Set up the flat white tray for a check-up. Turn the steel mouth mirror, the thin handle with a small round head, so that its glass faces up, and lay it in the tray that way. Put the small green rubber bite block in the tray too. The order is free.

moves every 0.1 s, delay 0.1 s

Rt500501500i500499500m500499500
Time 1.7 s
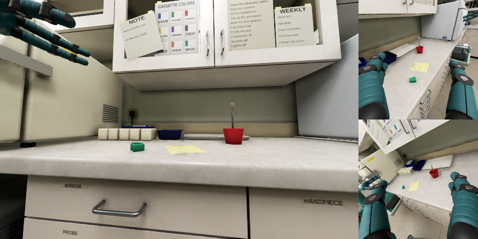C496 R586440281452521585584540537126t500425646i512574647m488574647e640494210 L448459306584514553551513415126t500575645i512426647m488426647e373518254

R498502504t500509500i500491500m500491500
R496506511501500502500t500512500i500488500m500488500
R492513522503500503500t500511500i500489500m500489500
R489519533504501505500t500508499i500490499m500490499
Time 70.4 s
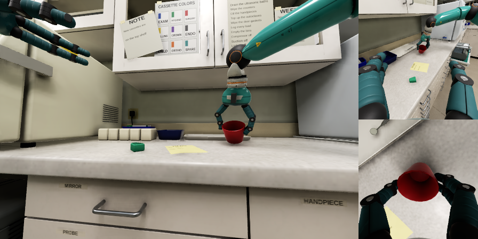C496 R552503361503596529582514445069t500454645i512540647m488541647e594440282 L448459306584514553551513415126t500575645i512426647m488426647e373518254

R506499506484503510500
R506500507485503510500
R506501507486503510500
R505501506488503509500
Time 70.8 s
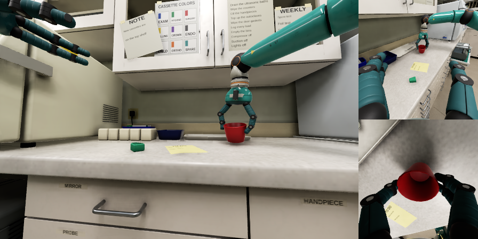C496 R554503363491599510578513439069t500454645i512540647m488541647e588447288 L448459306584514553551513415126t500575645i512426647m488426647e373518254

R504503504491502506500
R502506503493501504500
R501507503495501503500
R501508502497501502500
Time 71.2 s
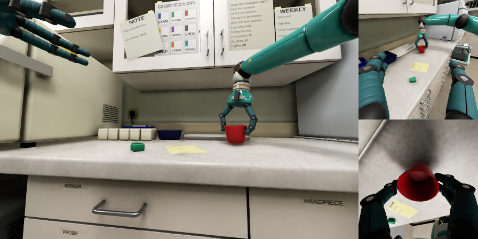C496 R555505364483599498575512435069t500454645i512540647m488541647e582453293 L448459306584514553551513415126t500575645i512426647m488426647e373518254

R500505501
R501503501499501500500
R500502501
R500501500500500500500
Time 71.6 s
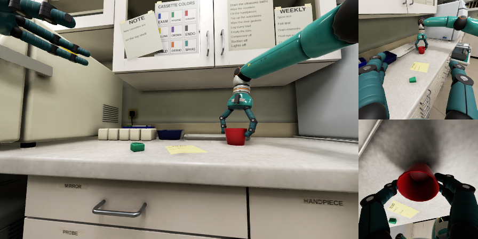C496 R555507365482598497575511434069t500454645i512540647m488541647e580455294 L448459306584514553551513415126t500575645i512426647m488426647e373518254

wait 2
Rt500504500i500497500m500496500
Rt500501500i500499500m500499500
Rt500499500i500501500m500501500
Rt500498500i500502500m500502500
Rt500497500i500504500m500504500
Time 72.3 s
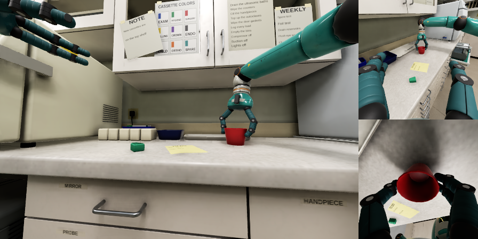C496 R555507365482598497575511435071t500453645i512541647m488542647e581454293 L448459306584514553551513415126t500575645i512426647m488426647e373518254

Rt500496500i500505500m500505500
Rt500490500i500512500m500511500
Rt500494500i500511500
hold
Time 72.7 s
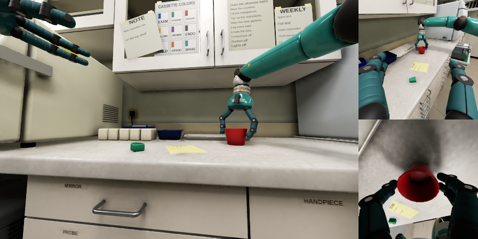C496 R555507365482598497575511435090t500445646i512552647m488552647e581454293 L448459306584514553551513415126t500575645i512426647m488426647e373518254

hold
hold
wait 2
R500497500
R500492500
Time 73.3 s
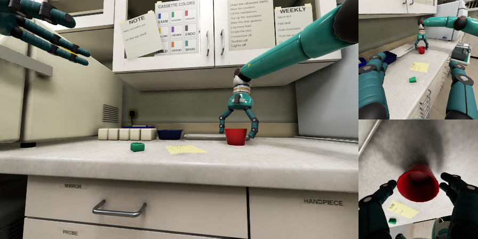C496 R555506365482598497575511435091t500445646i512554647m488554647e581454293 L448459306584514553551513415126t500575645i512426647m488426647e373518254

R500485499500499500500
R499481498501497500500
R497480497503494501500
R495481496504491501500
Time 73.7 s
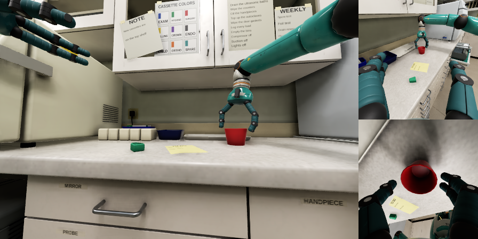C496 R554498364482598498579514440091t500445646i512554647m488554647e580451292 L448459306584514553551513415126t500575645i512426647m488426647e373518254

R493483494506487500500
R489485493507485500500t500506500i500496500m500497500
R482490491508484500500t500513500i500488500m500489500
R475495489508483500500i500488500e510489492
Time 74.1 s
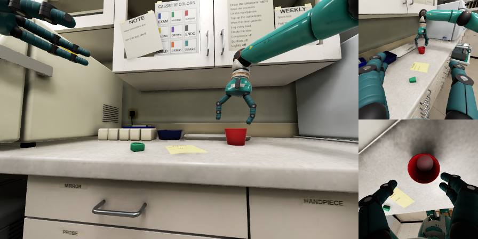C496 R549493361482598504589518458082t500451646i512550647m488550647e585446289 L448459306584514553551513415126t500575645i512426647m488426647e373518254

R468500488508483501500i500488500m500489500e507491494
R462505487507484501500t500504500i500488500m500489500
R460507486507484500500t500503500i500495500m500490500
R459507486508484500500t500504500i500495500m500495500
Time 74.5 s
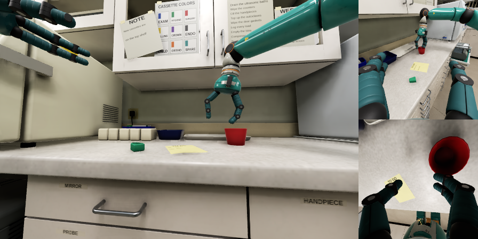C496 R534494356480597510596522484061t500459646i512536647m488537647e587443287 L448459306584514553551513415126t500575645i512426647m488426647e373518254

R459507486508484501500t500504500i500497500m500496500
R460507486507484501500t500505500
R460508486507484501500t500501500i500499500m500499500
R459507486507483501500t500505499i500496499m500495499e489498503
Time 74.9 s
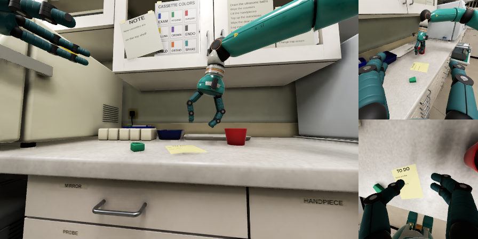C496 R513497349475595517596523514053t500463646i512534647m488533647e584443288 L448459306584514553551513415126t500575645i512426647m488426647e373518254

R460507486508483500500t500503500i500499500m500499500
R460506487508484500500t500504499i500497499m500497499
R459507487507484501500t500500501i500501500m500502500
R459507487507484501500
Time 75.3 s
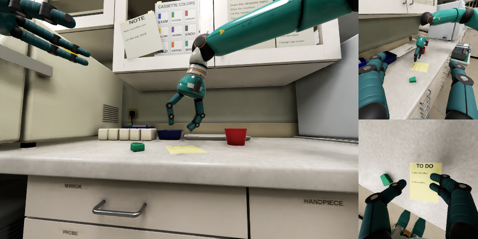C496 R498500344470593520591521537047t500467645i512532646m488531646e578443290 L448459306584514553551513415126t500575645i512426647m488426647e373518254

R460507486508484501500t500499500
R460507486508484501500
R462507487507484500500
R465506489507486500500
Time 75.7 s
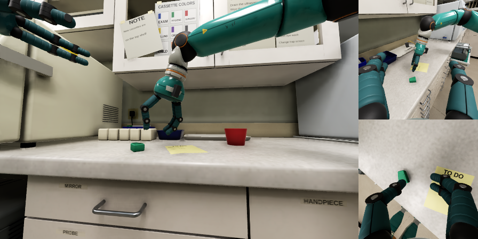C496 R478503337464591523577515562050t500466645i512533646m488533647e569445293 L448459306584514553551513415126t500575645i512426647m488426647e373518254

R473504492505489501500e484500502
R482503494503493501500e491499500
R492501497502497500500
R498501499501499500500
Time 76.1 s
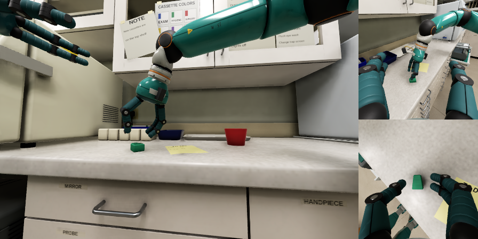C496 R471504335462589523571512569050t500466645i512533646m488533647e564446293 L448459306584514553551513415126t500575645i512426647m488426647e373518254

hold
hold
R500503500t500503500i500497500m500497500
R500506500i500498500m500498500
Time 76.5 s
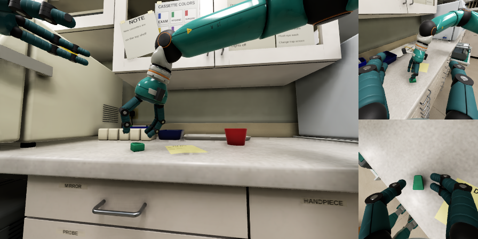C496 R471505335461589524571512569049t500466645i512532646m488533647e564445294 L448459306584514553551513415126t500575645i512426647m488426647e373518254

R499510499i500498500m500497500
R498513498500499500500t500502500i500498500
R497515497t500506499i500495499m500495499
R498514498500499500500t500502500i500499500m500499500
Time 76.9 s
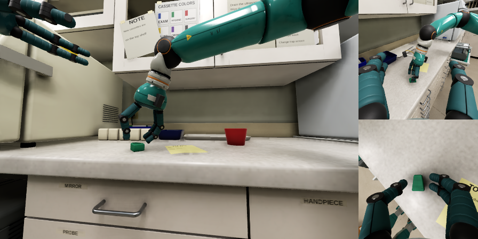C496 R471510334461589523570512570042t500470645i512529646m488529646e563448294 L448459306584514553551513415126t500575645i512426647m488426647e373518254

R498511499t500499500
R499508499t500497501i500502501
Rm500501500
hold
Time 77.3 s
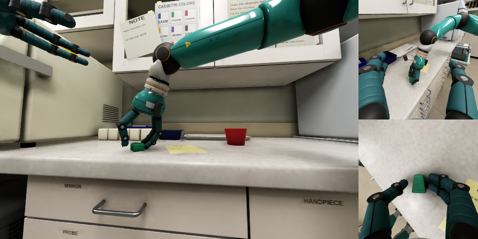C496 R470513334461589523570512570043t500469646i512530647m488529646e563449295 L448459306584514553551513415126t500575645i512426647m488426647e373518254

Rt500504500i500496500m500497501
Rt500505500i500495500m500496501
Rt500505500i500495500
Rt500505500i500495500m500495500
Rt500505500i500495500m500495500
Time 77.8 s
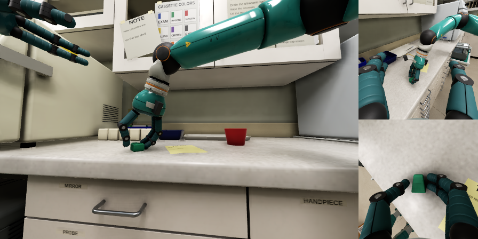C496 R470513334461589523570512570032t500475646i512524647m488525646e563449295 L448459306584514553551513415126t500575645i512426647m488426647e373518254

Rt500505500i500495500
Rt500505500i500495500m500496500
Rt500505500i500495500m500496501
Rt500503500i500495500
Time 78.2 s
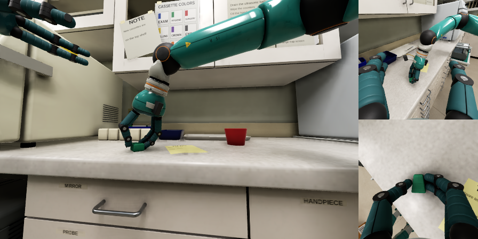C496 R470513334461589523570512570023t500480646i512519647m488522646e563449295 L448459306584514553551513415126t500575645i512426647m488426647e373518254

Rt500500499i500498500m500501501
Rt500505498i500498499m500498499
Rt500509497i500495498m500495498
Rt500511496i500493497m500493497
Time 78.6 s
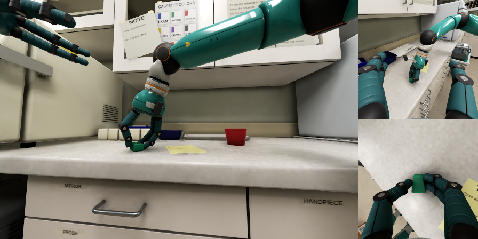C496 R470513334461589523570512570022t500481645i512518647m488521646e563449295 L448459306584514553551513415126t500575645i512426647m488426647e373518254

R500498500m500493498
R500492500t500509497
R500483500t500507498i500494498m500494499
R500478500t500505498i500495498m500495499
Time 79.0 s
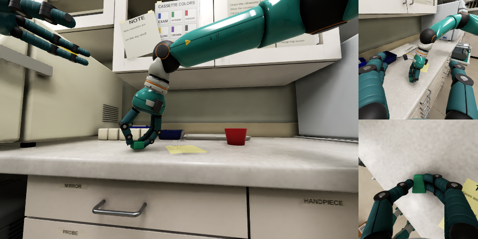C496 R470509334461589523570512570021t500482645i512518646m488521646e563448294 L448459306584514553551513415126t500575645i512426647m488426647e373518254

R500481500
R500487500
Ri500495499
R500498500
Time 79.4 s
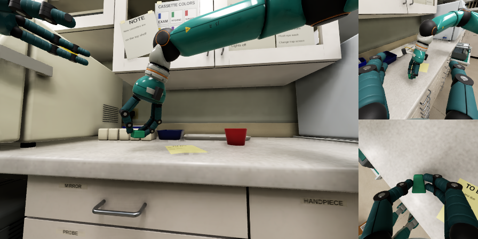C496 R470503334461589523570512570021t500481645i512518646m488521646e563445294 L448459306584514553551513415126t500575645i512426647m488426647e373518254

hold
hold
R504499506501501501500
R510498514501504502500
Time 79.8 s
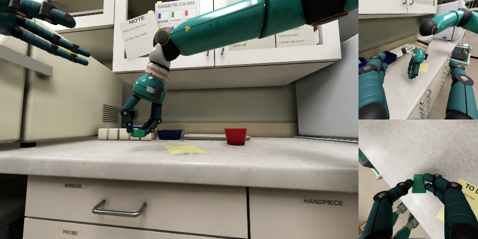C496 R471503335461589524570512570021t500481645i512518647m488521646e564446294 L448459306584514553551513415126t500575645i512426647m488426647e373518254

R519497525502507502500
R525496534504509503500
R529495539505510503500e516501498
R531495542505511504500e514502499
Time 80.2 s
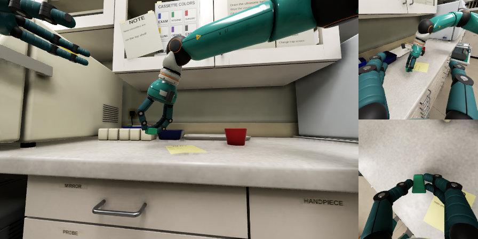C496 R481501348461586533578512561021t500481645i512518647m488521646e570447293 L448459306584514553551513415126t500575645i512426647m488426647e373518254

R531494542504511504500e514505499
R531495542504511504500e511506500
R531497542505511503500e508507501
R531497542505511503500e507507500
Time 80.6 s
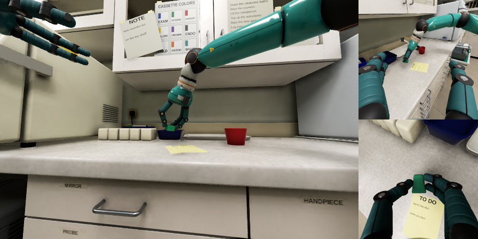C496 R494499367462581545586514548021t500481645i512518647m488521646e574449293 L448459306584514553551513415126t500575645i512426647m488426647e373517254

R531500542505511504500e505508501
R532502542505511504500
R532503541505511504500
R531504541505512504500t500507499i500494498m500494499
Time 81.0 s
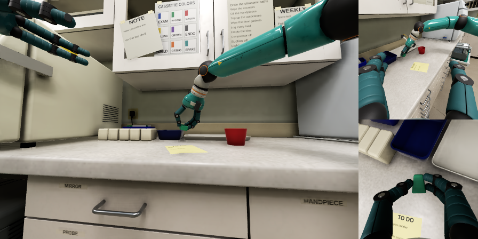C496 R508500386466576556592516535021t500481645i512518647m488521646e575454295 L448459306584514553551513415126t500575645i512426647m488426647e373518254

R531503541505512503500t500507498i500493497m500493498
R530504540505511503500i500494498m500494498
R526506535504509503500m500493498
R520509528504507502500t500509497i500493498
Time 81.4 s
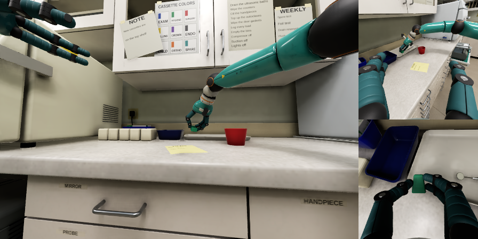C496 R521502403472571565596519521021t500481645i512517646m488521646e570461297 L448459306584514553551513415126t500575645i512426647m488426647e373518254

R511512518503505501500
R504514511502503501500
R502515507t500505498i500495498m500495498
R501514505
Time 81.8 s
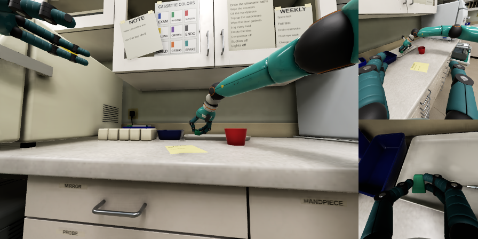C496 R525508409474568568597520517021t500482645i512518646m488521646e566467299 L448459306584514553551513415126t500575645i512426647m488426647e373518254

R500511504500501500500
R500507502m500495499
R500503501
hold
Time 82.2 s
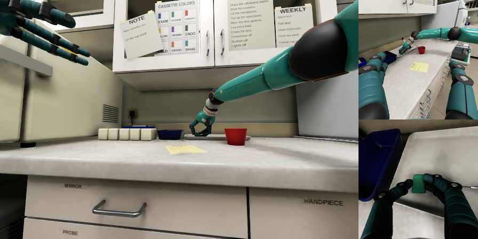C496 R525511410475568569597520516021t500481645i512517646m488520646e564469299 L448459305584514553551513415126t500575645i512426647m488426647e373518254

hold
Rt500507498
Rt500509497i500494498m500494498
hold
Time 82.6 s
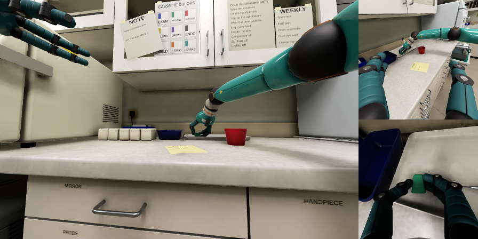C496 R525511410475568569597520516021t500481645i512517646m488520646e564469299 L448459306584514553551513415126t500575645i512426647m488426647e373518254

R500503500
hold
R500504500t500507498i500495499m500495499
Rt500502500i500499500m500498500
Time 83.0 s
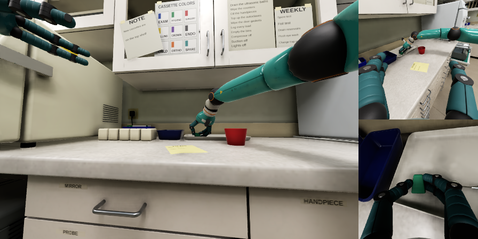C496 R525511410475568569597520516021t500481645i512517646m488520645e564469299 L448459306584514553551513415126t500575645i512426647m488426647e373518254

Rt500499500i500501500m500501500
Rt500498500i500503500m500502500
Rt500497499i500504500m500504500
Rt500496499i500505500m500505500
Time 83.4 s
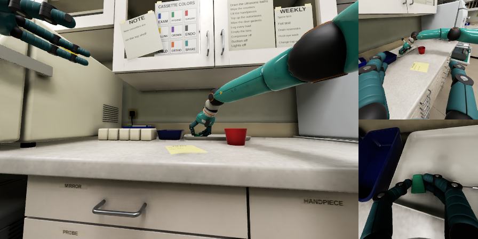C496 R524512410475568569597520516025t500478646i512519646m488521645e564470299 L448459306584514553551513415126t500575645i512426647m488426647e373518254

Rt500493500i500508500m500509501
R501501500t500495500m500511501
Rm500512502
Rm500512502
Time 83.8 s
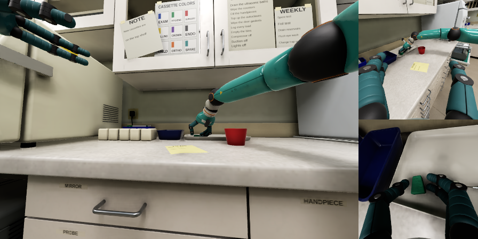C496 R524512410475568569597520516037t500472645i512526646m488526645e564470299 L448459306584514553551513415126t500575645i512426647m488426647e373518254

R501501500m500511502
R501498500
R501493498m500510502
R501483494
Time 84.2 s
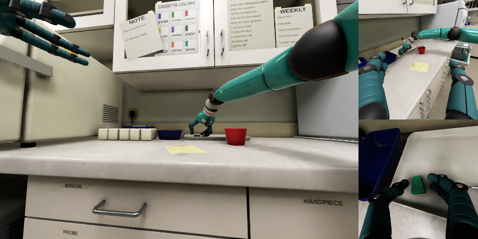C496 R525510409475569568597520516043t500472645i512527646m488536647e565469299 L448459306584514553551513415126t500575645i512426647m488426647e373518254

R502474488t500494500i500506500m500505500
R506471476t500485500i500515500m500508499
R509472466t500480500i500520500m500512499
R511473459t500485500m500508499
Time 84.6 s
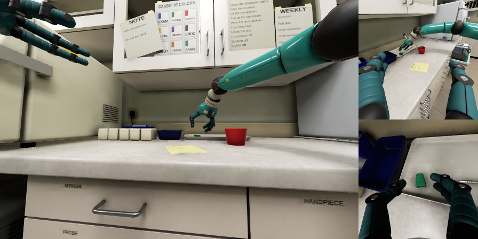C496 R528497398475568569597520516071t500456645i512542647m488546647e579457295 L448459306584514553551513415126t500575645i512426647m488426647e373518254

R511473455m500504500e540466476
R511473455e536469473
R511476459
R509483469
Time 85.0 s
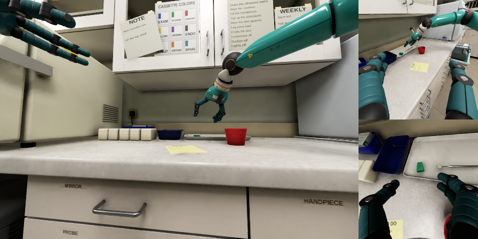C496 R532487381475568569597520516079t500451645i512548646m488548647e595444283 L448459306584514553551513415126t500575645i512426647m488426647e373518254

R505488481
R502494491
hold
hold
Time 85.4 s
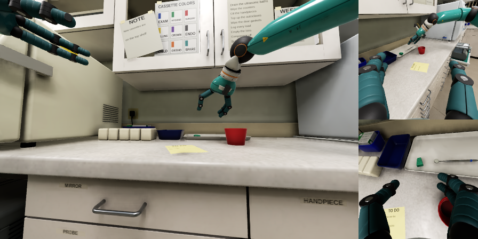C496 R533484376475568569597520516079t500451645i512548646m488548647e599442280 L448459306584514553551513415126t500575645i512426647m488426647e373517254

hold
hold
hold
hold
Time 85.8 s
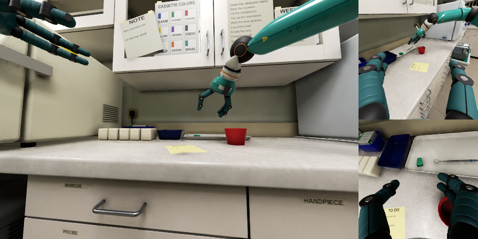C496 R533484376475568569597520516079t500451645i512548646m488548647e599442280 L448459306584514553551513415126t500575645i512426647m488426647e373517254

hold
hold
hold
hold
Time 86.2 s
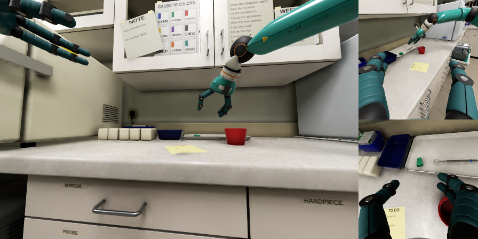C496 R533484376475568569597520516079t500451645i512548646m488548647e599442280 L448459306584514553551513415126t500575645i512426647m488426647e373517254

done
